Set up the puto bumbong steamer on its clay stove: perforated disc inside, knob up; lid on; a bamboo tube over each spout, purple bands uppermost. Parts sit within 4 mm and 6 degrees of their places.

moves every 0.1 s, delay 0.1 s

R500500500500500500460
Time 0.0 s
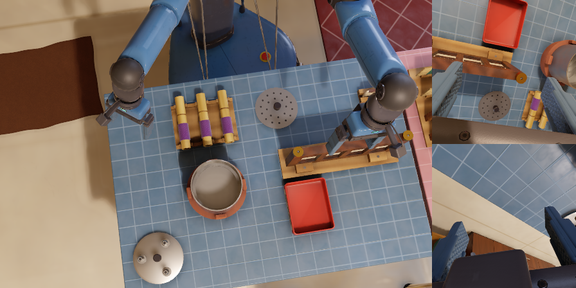C578 R445828333489595471588496452094e480794421 L581790310483595473404478482094e581768398

R506500501501502499460
R516501501501506497460
R528502501502510495500
R537503502503513493460
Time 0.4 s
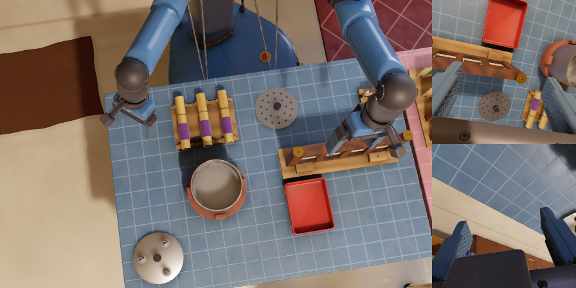C578 R450828333490596473584494446077e480794422 L581790310483595473404478482094e581768398

R541503503504515492472
R542503502504516491500
R543503502503516491500
R543503502503516491500
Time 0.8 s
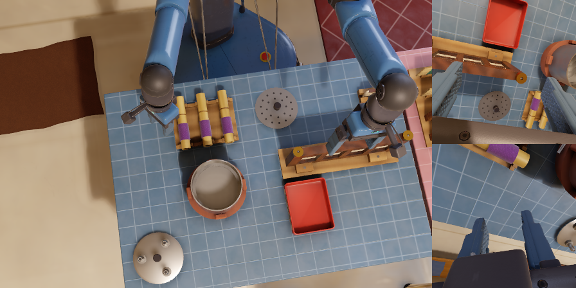C578 R468830334496598480569488428042e477794422 L581790310483595473404478482094e581768398

R543503503504516491500
R543503505504516491500
R543503506504516491500
R542502508504516491500
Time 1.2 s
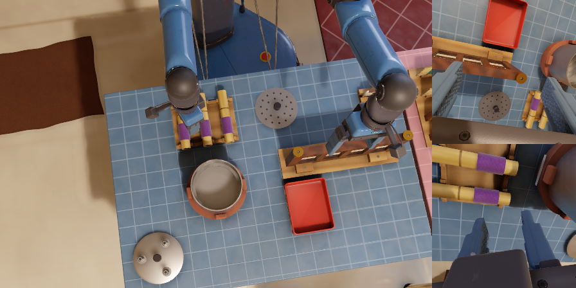C578 R487831336504599485547485413042e475794421 L581790310483595473404478482094e581768398

R541502510503516491500
R541503512503516491500
R540503514504515491500
R540502516504516491500
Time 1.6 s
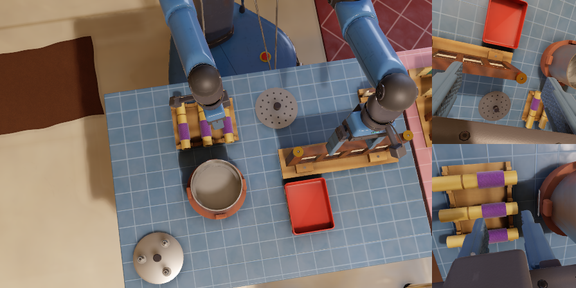C578 R505833340513599488523486404042e473794421 L581790310483595473404478482094e581768398

R540502518504516491500
R539502519503516491500
R538502521504516491500
R538502521504516490500
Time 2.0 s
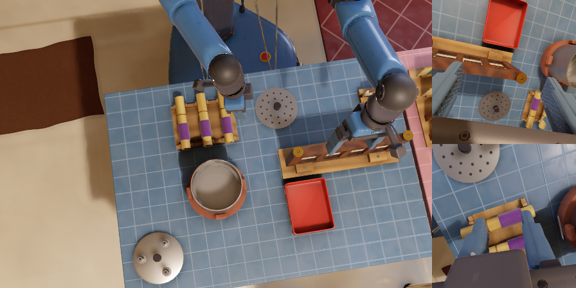C578 R522834348522597489497490401042e471794422 L581790310483595473404478482094e581768398

R538502520503516491500
R537502520503515491500
R533502517503513492500
R525501513503510494500
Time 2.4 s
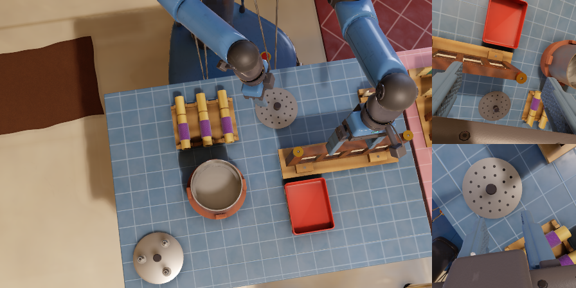C578 R539835357531594488473496404042e467794422 L581790310483595473404478482094e581768398

R516500508502506496500
R507500503501503497500
hold
hold
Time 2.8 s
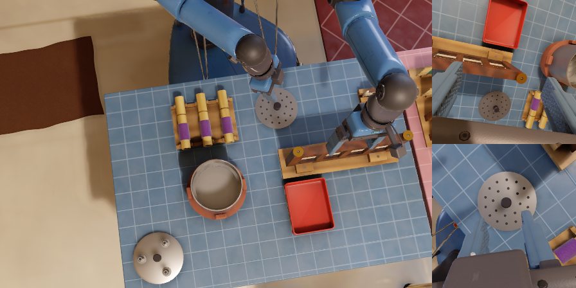C578 R544835360535593487465500406042e466794421 L581790310483595473404478482094e581768398

hold
R500502500 L500502500
R500509500e500509500 L500509500e500509500
R500517501e500518500 L500517501e500518500
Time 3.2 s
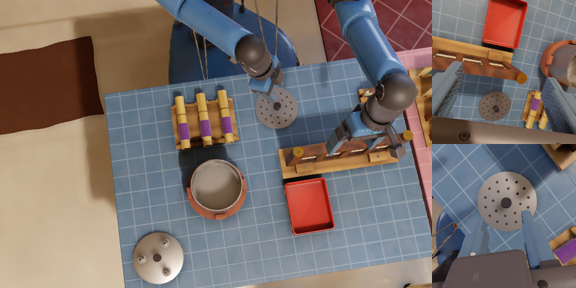C578 R544836360535593487465500406042e466794421 L581791310483595473404478482094e581768398

R500523500e500522500 L500523501e500523501
R500525500e500521500 L500525499e500522501
R500523500e500521500 L500523499e500521501
R500520500e500521500 L500519500e500520500
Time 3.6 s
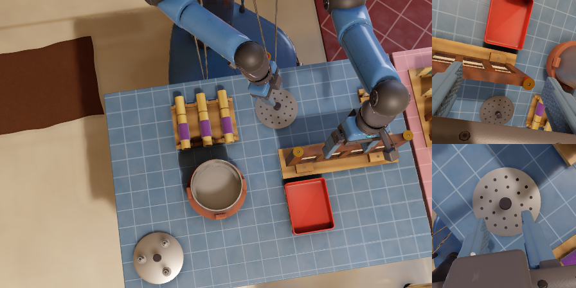C578 R544847360535593487465500406042e466802421 L581802310483595473404478482094e581777399

R500515500e501521499 L500514501e500519499
Re501514499 L500507501e500512498
R500501500
hold
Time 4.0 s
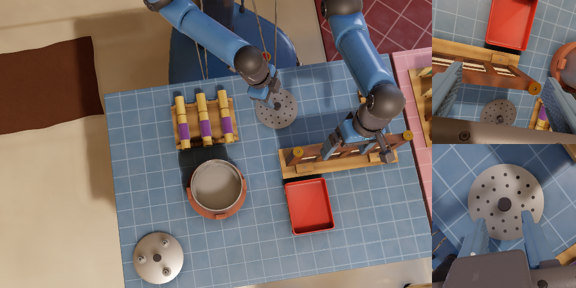C578 R544852360535593487465500406042e466811421 L581807310483595473404478482094e581785398

hold
hold
R503510499
R507521498
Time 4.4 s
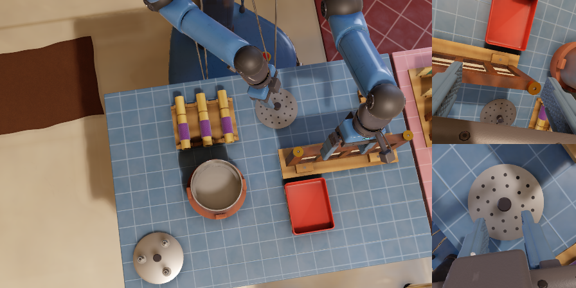C578 R544852360535593487465500406042e466810421 L581807311483595473404478482094e581785398

R509525497
R509525496
R508522497 L500500500
R507518498
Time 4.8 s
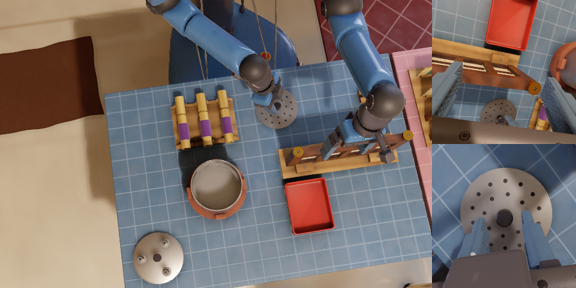C578 R548863358535593487465500406042e468811419 L581807311483595473404478482094e581785398

R503510499
hold
R500499500500500501500
hold
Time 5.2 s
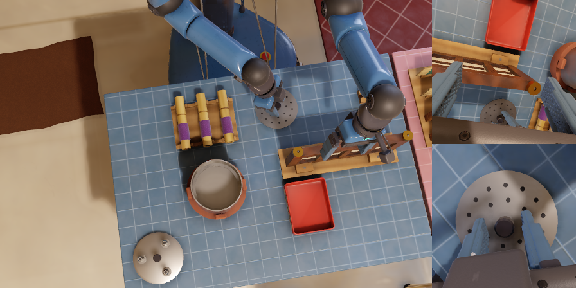C578 R550867358535593487465500406042e469811418 L581807311483595473404478482094e581785398

R500500500
R500500500500499500460 L500500500
R500500500500500500460
R500500500500500500460
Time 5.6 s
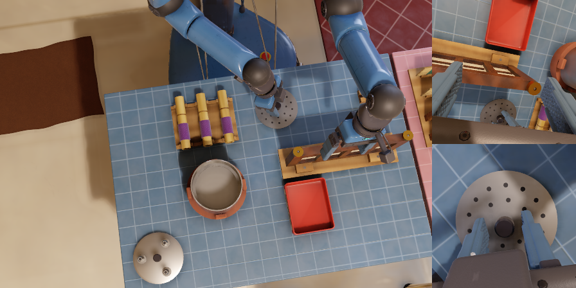C578 R550867358535593487466500406042e469811418 L581807310483595473404478482094e581785398

hold
R500500500500500500468
hold
R500497500
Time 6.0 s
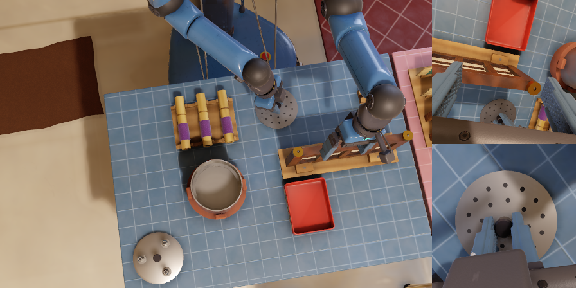C578 R550867358534593487466500406021e469811418 L581807311483595473404478482094e581785398

R499486499500501500500
R497474496500503499500
R491464488500506500500
R485458480500509500500
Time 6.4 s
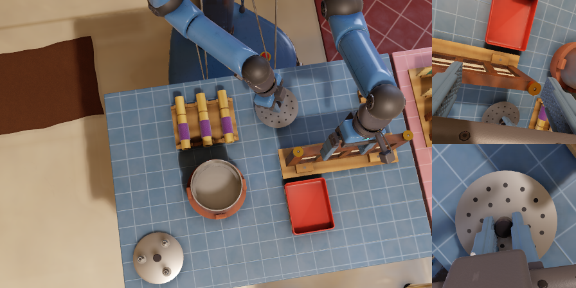C578 R548859356535593486463500407021e469811418 L581807310483595473404478482094e581785398

R481458473500511500500
R478461468500512500500
R476465465500514501500
R474467463500514501500
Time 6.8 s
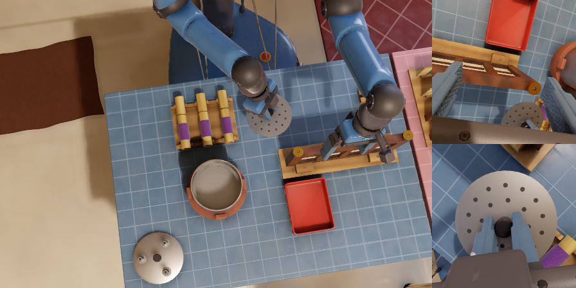C578 R540841344532593481448500415021e473811416 L581807311483595473404478482094e581785398

R472471461500514500500
R470475459499515500500
R469480457499515501500
R468484456500515501500
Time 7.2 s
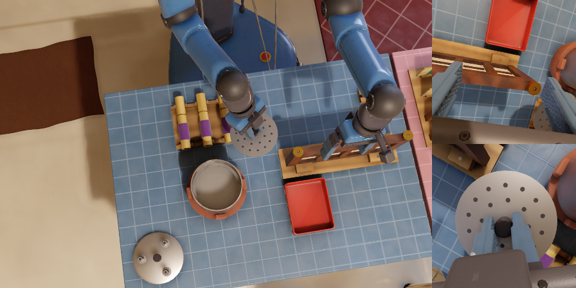C578 R527830327527593474430500428021e479811407 L581807310483595473404478482094e581785398

R467489455500515500500
R467494455500515500500
R468498456500514500500
R470500458499513501500
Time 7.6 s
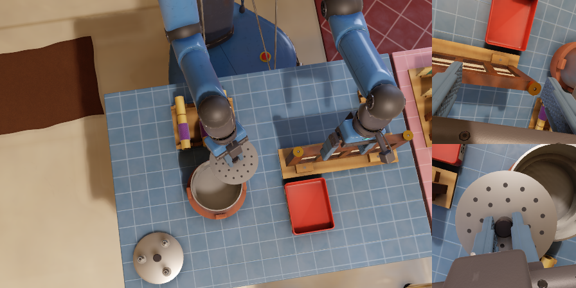C578 R513826307521593470416501445021e481810394 L581807310483595473404478482094e581785398

R475501467499510501500
R482501477500507500500
R491500488500504500500
R497499496
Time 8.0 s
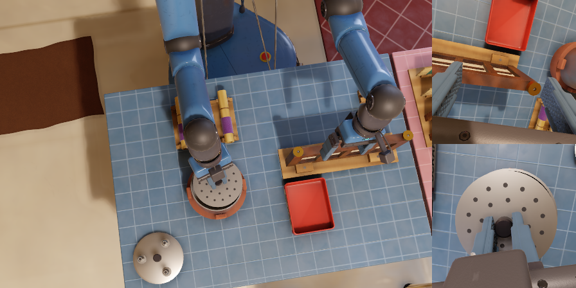C578 R503826294516593467410501457021e481807385 L581807310483595473404478482094e581785398

R500499500
hold
hold
hold
R500504500
